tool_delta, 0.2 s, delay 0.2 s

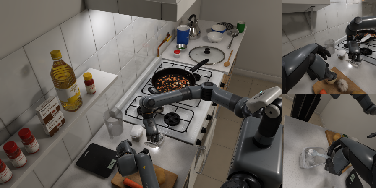R 1 1094 880, -11 99 -7, 29 -3 -96, 1, tips 18 32 107, 25 56 109, 6 44 69, -13 41 62. L -94 949 696, 30 86 41, 60 17 -79, 60, tips 17 -9 124, 27 -85 125, 6 -85 125, -16 -86 121. Camera 1171, -4 65 76, 100 6 0

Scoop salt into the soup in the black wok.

R494482480500515528499t501503499i500496497m500500500r500500500 L501500500500500500501t500500500i500500499m500499500r500500500
